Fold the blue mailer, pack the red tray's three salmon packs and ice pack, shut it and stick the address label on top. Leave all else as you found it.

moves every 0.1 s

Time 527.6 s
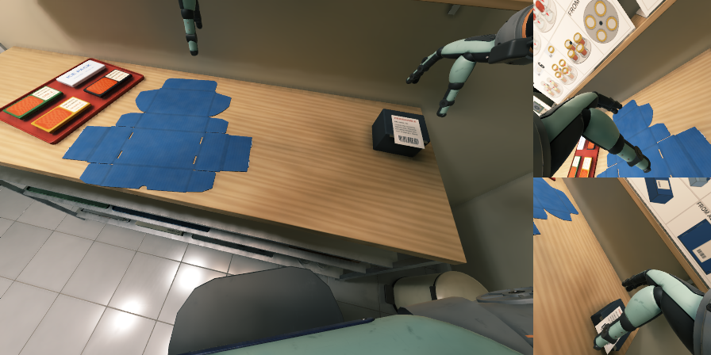C558 R574555334500600500485500599081t513490603i518589604m503590605e627532259 L465540351500600500515500401081t513510603i518411604m503410605e407521292 E492550

R499498498 L499498498
R500495498e499492498 L499495498e501489495
R500487497501500500500e499479494 L499487497e499471489
R499481496e498468492 L499480496501500500500e501462486
R499482496e497465492 L499481497e502466488
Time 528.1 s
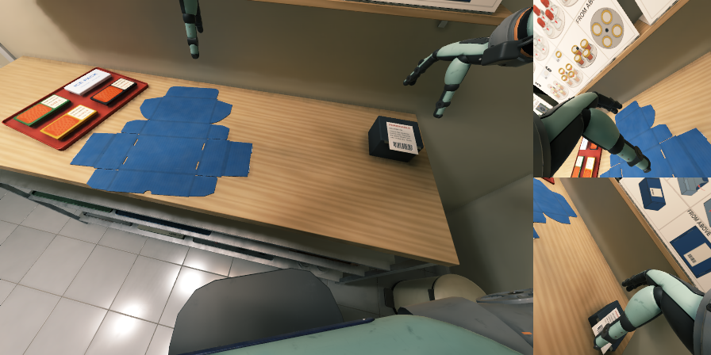C557 R573556336500600500485500599081t513490603i518589604m503590605e626531260 L464540354499600501515501401081t513510603i518411604m503410605e406516291 E492550

R500490498e497474495 L499490499e504478492
R500497501499500500500e497487499 L499498502e502490497
R499500502
L499500501
hold
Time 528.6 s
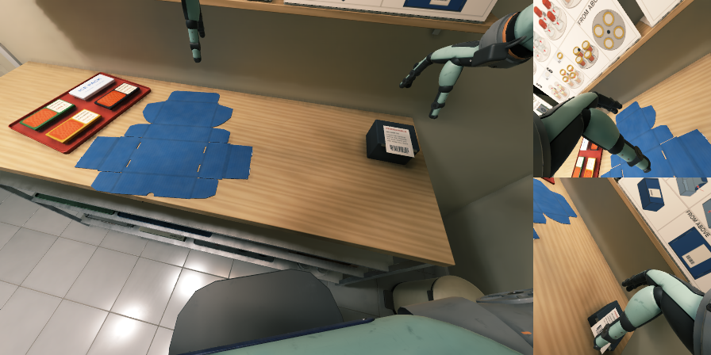C557 R573557338500600499485501599081t513490603i518589604m503590605e625526260 L464542355500600500515500401081t513510603i518411604m503410605e407512289 E492550

hold
B500502499
B501509497
B502519494
L494499499499500499500 B503529490
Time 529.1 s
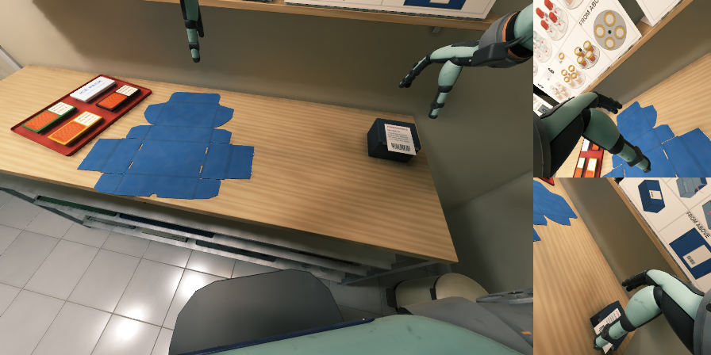C557 R572557338499600499485501599081t513490603i518589604m503590605e624525261 L463541355499600500515500401081t513510603i518411604m503410605e406512289 E491550

B504538486
L494499498 B505547483
B506554481
B507559479
B508562478
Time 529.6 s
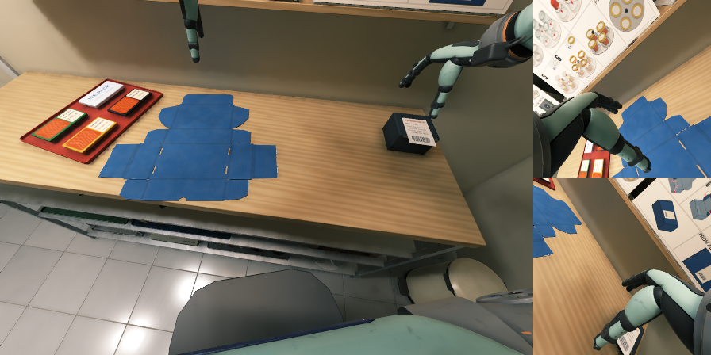C557 R572556338500600499485500599081t513490603i518589604m503590605e624525260 L464541355500600500515500401081t513510603i518411604m503410605e406512290 E492550

B508565477
B508566477
B507564478
B507561479
B507556480
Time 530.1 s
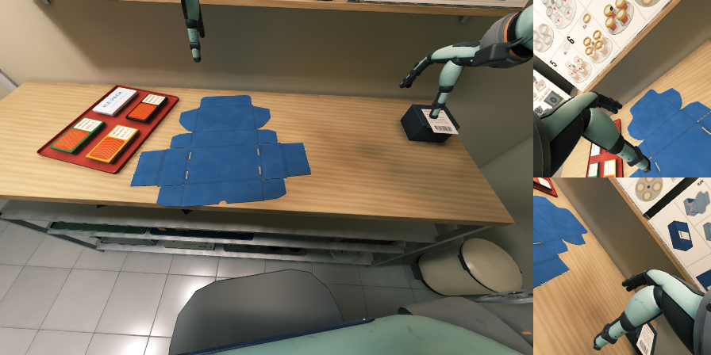C557 R573556338500600500485500599081t513490603i518589604m503590605e629526262 L464541355500600500515500401081t513510603i518411604m503410605e411512289 E492550

B506549482
B504541485
B503533489
B503524492
B502513495
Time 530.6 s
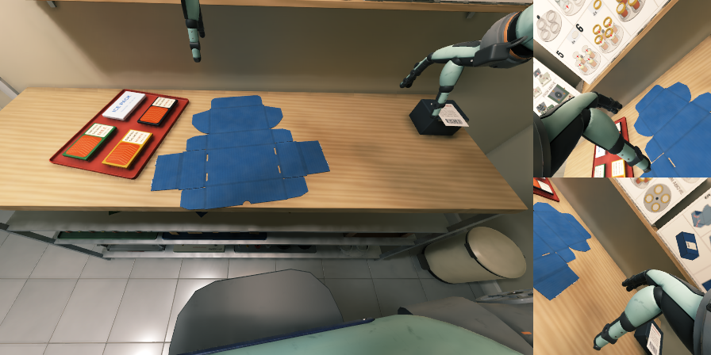C557 R573556338500600500485501599081t513490603i518589604m503590605e627526261 L465541355500600500515500401081t513510603i518411604m503410605e409512290 E492550

hold
hold
hold
hold
hold
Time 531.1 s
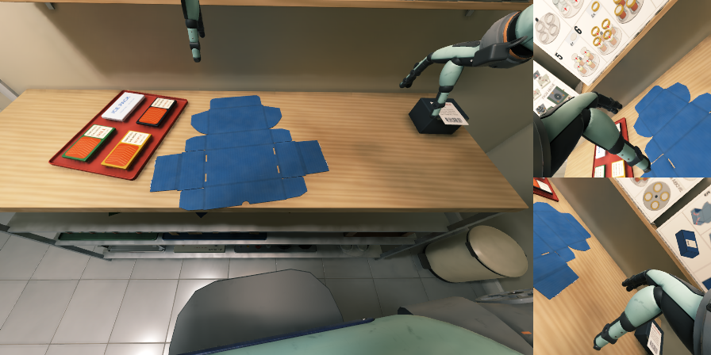C557 R573557338500600499485501599081t513490603i518589604m503590605e624526260 L464541355500600500515500401081t513510603i518411604m503410605e406512289 E492550

hold
hold
hold
hold
E504494
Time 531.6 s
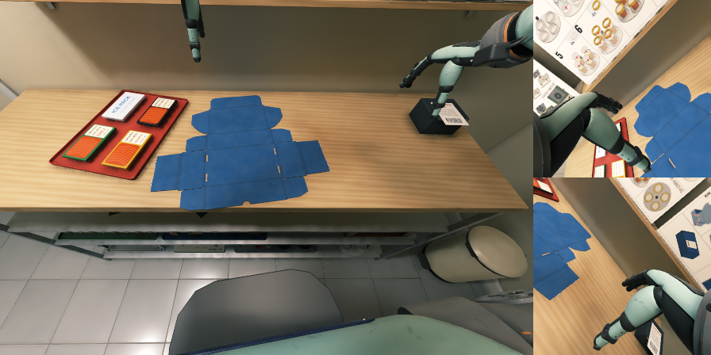C557 R573556338500600499485501599081t513490603i518589604m503590605e625526260 L464541355500600500515500401081t513510603i518411604m503410605e407512289 E492550

E517477
E530459
E534453
E524466
hold
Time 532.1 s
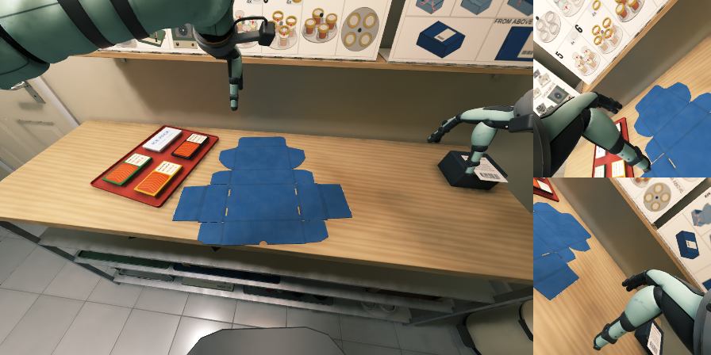C546 R586559324500600499498501600081t513490603i518589604m503590605e627529240 L481544355500600500502500400081t513510603i518411604m503410605e415515298 E499539

hold
hold
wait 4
Li499500500m500507500
Li497500500m500525495
Li496500500m501544478
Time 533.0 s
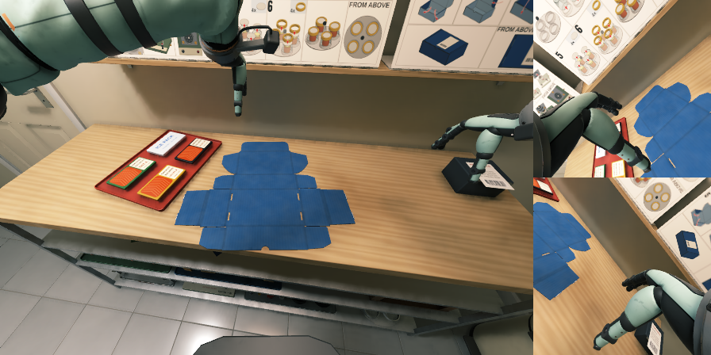C545 R587560323500600499499501600081t513490603i518589604m503590605e627529239 L482545355500600500501500400081t513510603i517411604m503421605e416515298 E500539

Li496500500m502543461
Li498500500m500525465
Lm500508483
Lm501502492
hold
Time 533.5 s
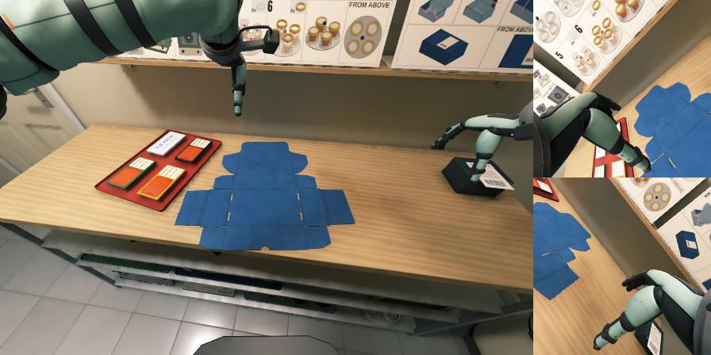C545 R587560323500600499499501600081t513490603i518589604m503590605e627529239 L482545355500600500501500400061t513511603i513411604m505463565e416515298 E500539

hold
Ri499500500m500493500
Ri497500500m500474495
Ri496500500m501456478
Ri496500500m502457461
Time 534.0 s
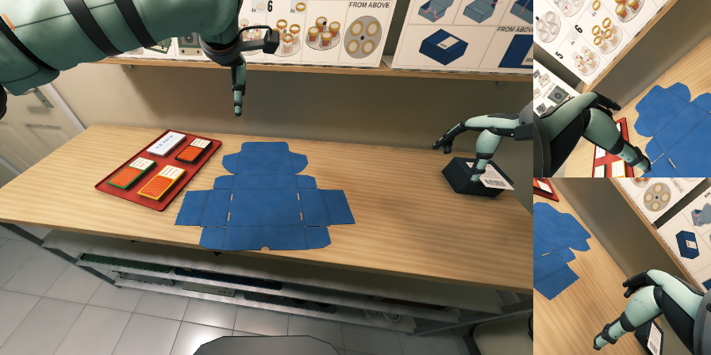C545 R587560323500600499499501600073t513490603i515589604m504561599e627529239 L482545355500600500501500400060t513511603i513411604m506464562e416515298 E500539

Rm501475464
Rm500492480
Rm500499493
Rm500500498
hold
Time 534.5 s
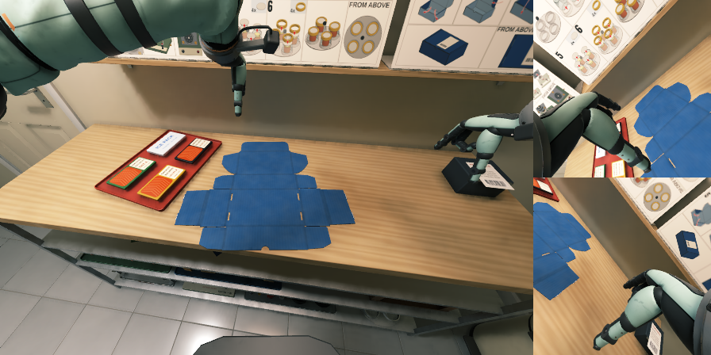C545 R587560323500600499499501600060t513489603i513588604m505537563e627529239 L482545355500600500501500400060t513511603i513411604m506464562e416515298 E500539

Le501511505
Le503521510
Le504524511
Le504521508
hold
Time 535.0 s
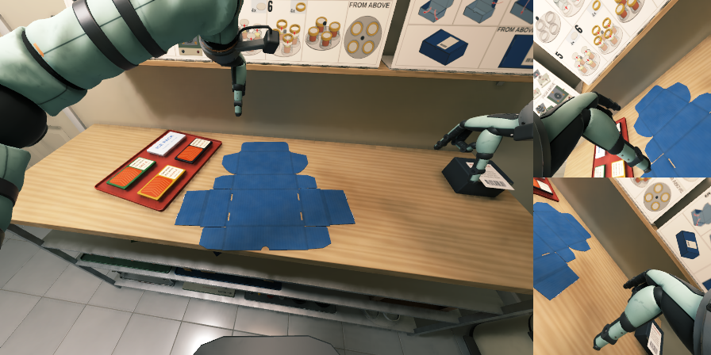C545 R587560323500600499499501600060t513489603i513588604m505537563e627529239 L482545355500600499501499400060t513511603i513411604m506464562e417524302 E500539

hold
hold
hold
Re501506504
Re503515508
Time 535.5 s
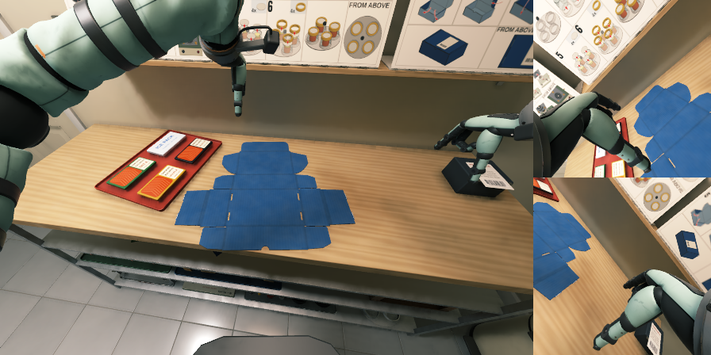C545 R587560323500600499499501600060t513489603i513588604m505537563e628530240 L482545355500600500501500400060t513511603i513411604m506464562e417524302 E500539

Re504521510
Re503521511
Re502516508
hold
hold
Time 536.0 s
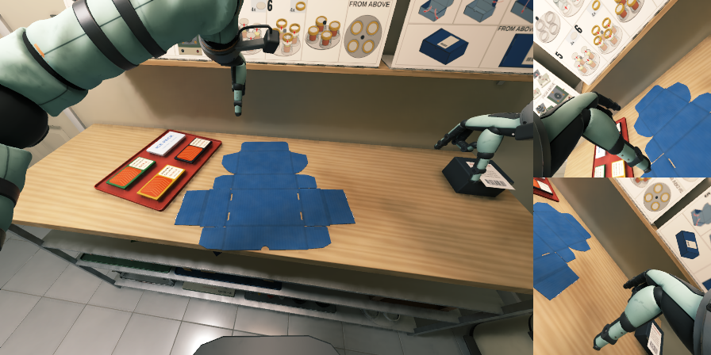C545 R587559323500600500499500600060t513489603i513588604m505537563e629539243 L482544355500600500501500400060t513511603i513411604m506464562e417524302 E500539

hold
R487509499500492500500t500505501i500494501 L492512492500508500500t500495501i499505501
R475519499501485500500t500509500i500489495 L487526484501515499500t500491500i499510498
R470521500501482501500t500511495i500488491 L484531482501518499500t500489495i500511495
R470521499501482501500t500513489i500491488e498532517 L484531482500518499500t500487489i500512488
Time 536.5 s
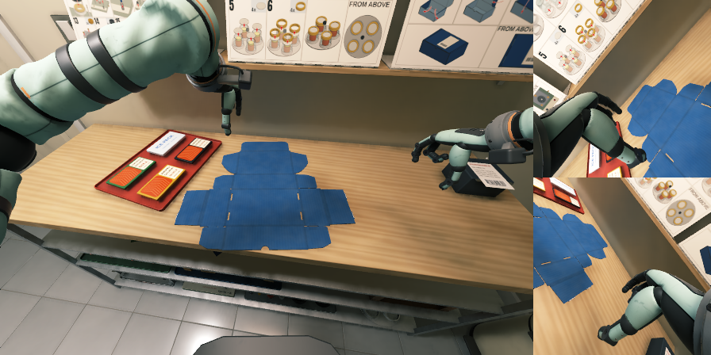C545 R577568324499600500477500597042t513501602i513573599m505537563e629545247 L477556349501600501479501402043t513499602i513424601m506464562e407533300 E500539

R472523499501482501500t500512488i500493490e497533516 L485531482500518499500t500489488i500510489
R473524498501482501500t500506492i500497494e495531515 L486530481500519499500t500493495i500503498
R473523498501482501500t500504495i500497497e493532516 L486531481500518500500t500491499i501508499m500500498
R474523498501482501500t500503500i501497500m500500499e491533515 L485531481500518500500t500498497i500502497m500499500
R474524497501482501500t500500499i500499500 L485531481500518499500t500496499i501505498m500500499
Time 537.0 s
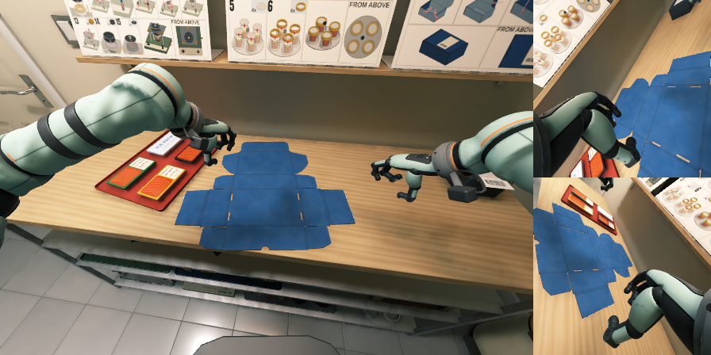C545 R562582323497600501445498584028t513511592i513567592m505537562e626563255 L469574340502600502447503415026t513488592i513435592m506463561e391551293 E500539

R474524497501482500500t500500499 L485532482500518499500t501489497i502512494m500500498
R475524497501482500500t500500499 L486532482500518499500t500501498i500498499m500500501
R476525497501482501500 L487532482500518499500
R477526497500482501500e484530510 L487532482500518500500
R479526497500482501500e483529509 L487532482501518500500
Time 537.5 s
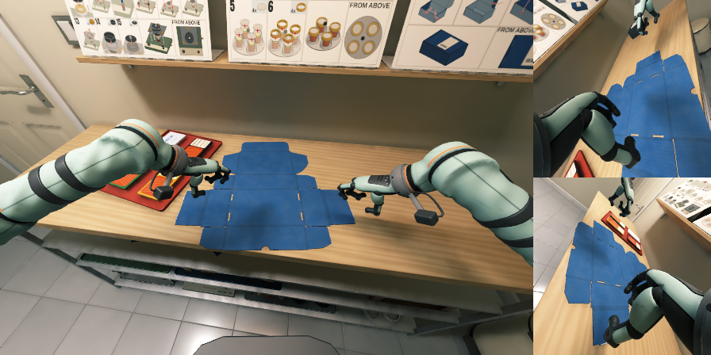C545 R549597322496600501420496560028t513511591i513567592m505537562e620579261 L462592330504600502421504439027t513488590i513433591m506463562e381565281 E500539

R480527496501482501500e484526507 L487533482501518499500
R481527496501482500500e484524505 L487534482500518499500
R482527496501482500500e483523504 L488534483500518500500e496523480
R484528496501482501500e483521503 L489535484501518500500
R487530495501483501500e485520502 L491536486501518500500t500501500
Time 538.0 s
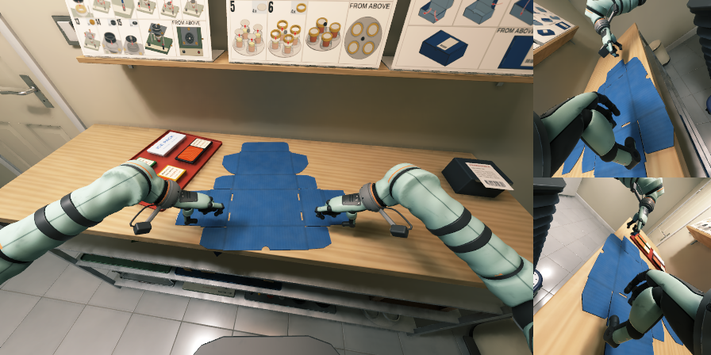C545 R539613321494600501404494528028t513511591i513567592m505537562e611592264 L456612321506600502405506469028t513488590i513433591m506463562e377578268 E500539

R490528495501484500500e486517501 L493533488500517500500
R495517497500490500500 L496520492500511500500
hold
L500499498
hold
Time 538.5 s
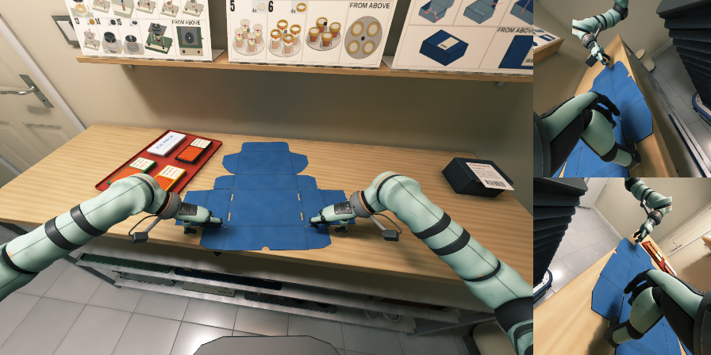C545 R537620320494600501402494516028t513511591i513567592m505537562e607596264 L454620319506600501402506482028t513489590i513433591m506463562e377583265 E500539

hold
hold
R500498499
R500497499 L500497499
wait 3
R500509500501500500500 L500509500
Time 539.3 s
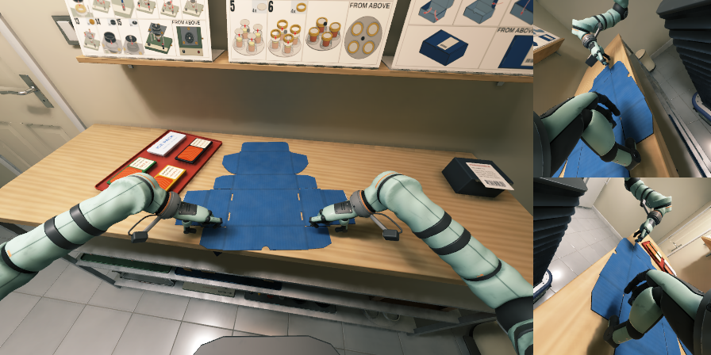C545 R537619320494600501402494517028t513511591i513567592m505537562e607596264 L454619319506600501402506482028t513489590i513433591m506463562e377583265 E500539

R500517500 L500518501
R500515500 L500515500
R500510500 L500509499
R500508499 L500507499
R500506498 L500506499
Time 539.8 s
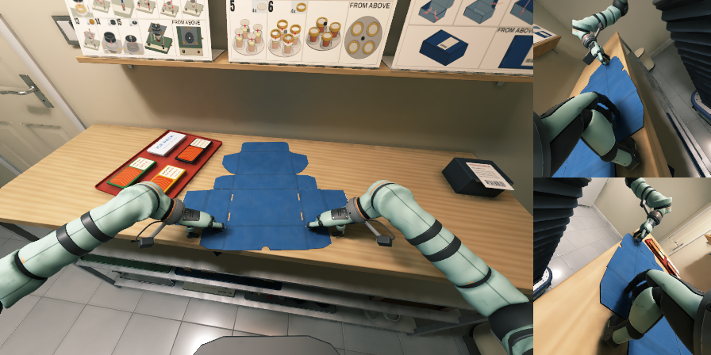C545 R537627320494600501402494517028t513511590i513567591m505537562e605600261 L454627319506600501402506482028t513489590i513433591m506463562e379587264 E500539

R500505499 L500505499
L501505500
R500505500 Li500500501
Ri500500501
R499505500t502499500
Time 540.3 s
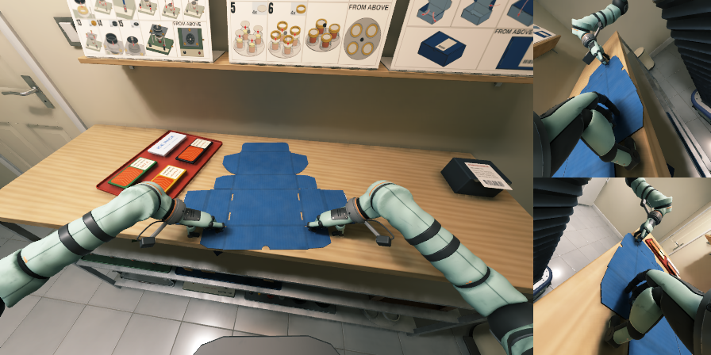C545 R537627321494600502402494517028t512512590i513568591m505537562e605600263 L454627320506600502402506482028t513489590i513433591m506463562e379587265 E500539

R496504500 L504504500
R493503499 L507503500
R491503499t502499500i500502501 L509503500t501501501
R491501499500500502500 L509501499500500498500i499498502
R494497498501500508500 L507498498501500492500i499498501
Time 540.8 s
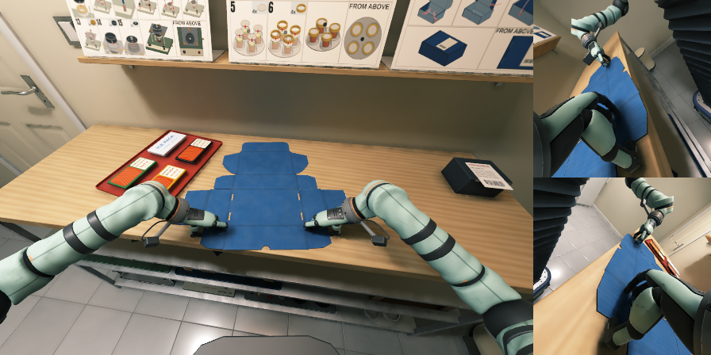C545 R534626321492600502402492516031t513508591i513568592m505537562e604600263 L457626320508600502402508482032t512492591i513432592m506463562e380587266 E500539

R497493498502500515500 L504493498502500485500t501498500i500499500
R498487498503500519500t502503500e495515481 L504488498503500481500i500500499
R497482498503500519500t502505499 L504483498504500481500t500495498
R494479497503500517500 L506479498503500483500t500493498
R491479498503500514500t502508497 L509478498502500486500t501492497
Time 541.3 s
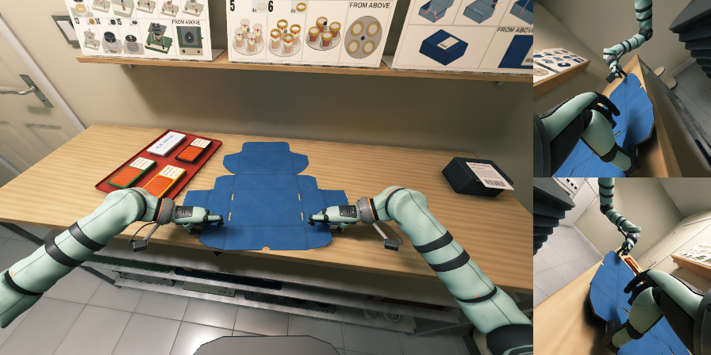C545 R533617320463593507409462515034t513506592i513568592m505537562e603605255 L458618320537593507409537483034t511494592i513432591m506463562e379592257 E500539

R486482499501500510500t502509497 L513481499502500489500t502491497
R484486499500500507500t502509497 L516486500501500493500t503490497
R487494499500500505500 L513494500500499496500t503492497
Rt502504498
R495504500t502500500 Lt502500500
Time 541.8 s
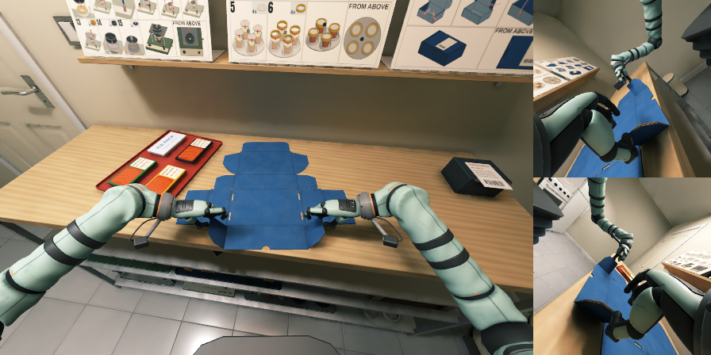C545 R529611320456589508412455514022t513518588i513568592m505537562e602606257 L462611320543590509412544483021t513482588i513432591m506463562e379593258 E500539

Rt502498501 Lt502503501
Rt502495502 Lt502505502
R501504500499500497500t502494502 L498504500499501502500t502506502
R509504500498500491500t502493502 L492504500498501508500t502507502
R513506500498500488500 L488506500497500512500t502507502
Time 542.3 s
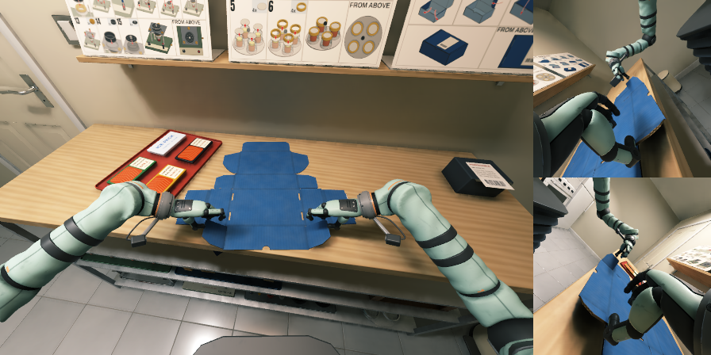C545 R531612320462592507409462515027t514513590i513568592m505537562e604603257 L461612320538592507409539484026t514487590i513432591m506463562e378590259 E500539

R515508500498500487500t500497501 L487508499497500514500
R515510498498500486500t499499500 L486510498498500514500t499501500
R514512498498500486500t498500500e505490506 L486513498498500514500
R510510499498500489500 L490510499498500511500
L495503500t499499500
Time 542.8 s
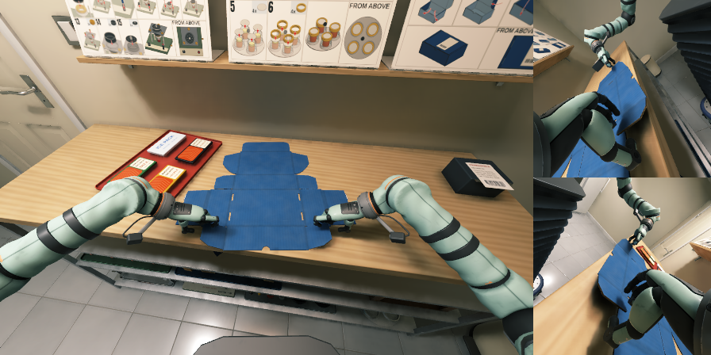C545 R539619320485599503402485516030t513510591i513568592m505537562e608598260 L453619320515599503403515482029t514490591i513432591m506463562e376583262 E500539

R501500499
hold
hold
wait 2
R499500499 L501500498
hold
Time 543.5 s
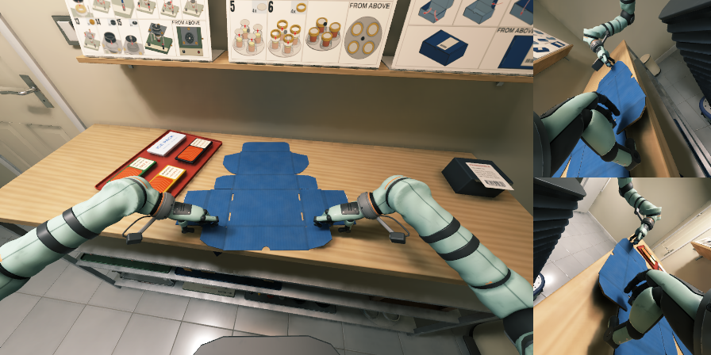C545 R539619320486599503402486516029t513510591i513568592m505537562e608597260 L453619319514599502403514482029t513489591i513432591m506463562e376583262 E500539

hold
R499499498 L501499499
R496501499 L505502499
R491504499500501500500 L510505500
R487505499 L514505500
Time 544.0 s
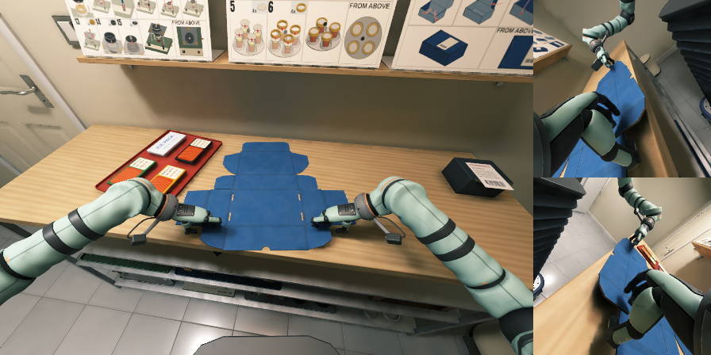C545 R537621320486599503402486517029t513510591i513568592m505537562e607599260 L455621319514599502403514482029t513489591i513432591m506463562e377585263 E500539

R485503499 L516502499
R485494499500500503500 L515493499501500497500
R486484499501500506500 L514484499502500494500
R485480499502500507500 L515481499502500493500
R481482498501500506500t500501500 L519482498501500494500
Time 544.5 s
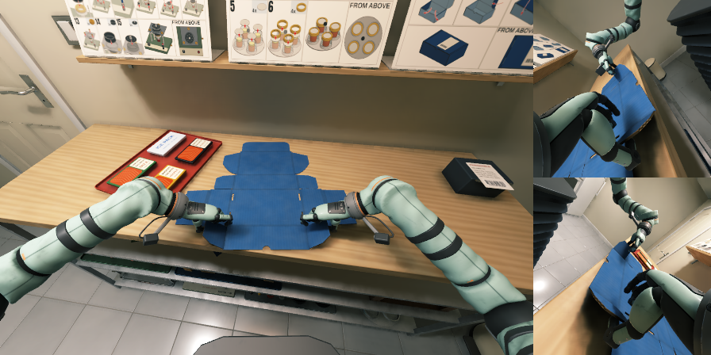C545 R528617320479598504404479517029t513510591i513568592m505537562e604600263 L464617319521598504404521482029t513489591i513432591m506463562e380587266 E500539

R475486499501500505500e486507510 L525485499501500495500
R472490499501500504500i500497500e482509511 L529490500501500496500i500503500
R473496499500500504500t500503499i500497499 L527497499501500497500t500497500i500502500
R477502499501500503500t500505499i500495498m500500498 L522502498501500497500t501494499i501505499m500500498e516514506
R482506498501500503500t501507499i501495499m500500497 L518506498500500496500t501493499i501505499m500500497
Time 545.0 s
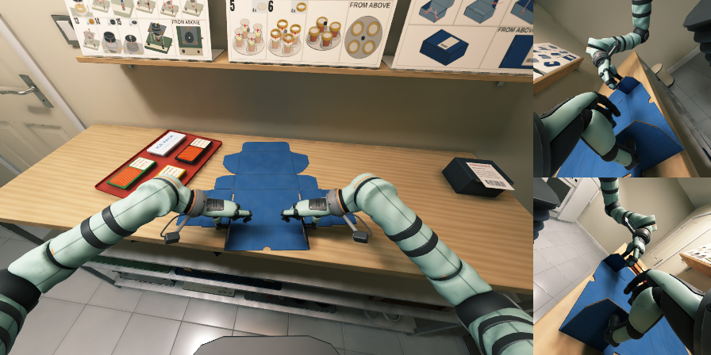C545 R514613319472596505405472517026t513513590i513565591m505537561e596604267 L477613319527596505406528483026t513488591i513435591m506463562e387591271 E500539

R485508498501500504500t500503500i500499500 L515508498501500496500t500496499i500502499
R488511498501500505500t501504500i500498500m500500497 L513511498501500496500t500496500i500502500m500500497
R490512498501500505500i500498500 L511512498501500495500
R493512498501500505500t501504500i501497500m500500497 L507512499501500495500t501497500i500502500m500500497
R496512499501500505500t501504499i501496499 L504511499501499495500t501496499i500504499
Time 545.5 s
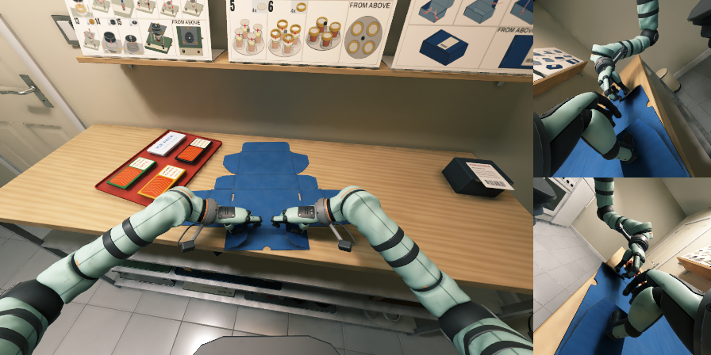C545 R508620319464593506408464516018t514518590i514561591m505537557e590610263 L484620319536593506408536484018t513482590i514439591m506463557e392599269 E500539

R498507499501501503500t501505499i501495499 L502507499t501495499i501505499m500500498
Rt500505499i500495499m501500498 L501502499501500499500t501495499i501505499m500500498
Rt500505499i500496499 Lt501494499i501505499
Rt501506499i501496499 Lt501494499i501504499m500499498
R501496500t500493502i499506502m500501506 L499495500i500503499
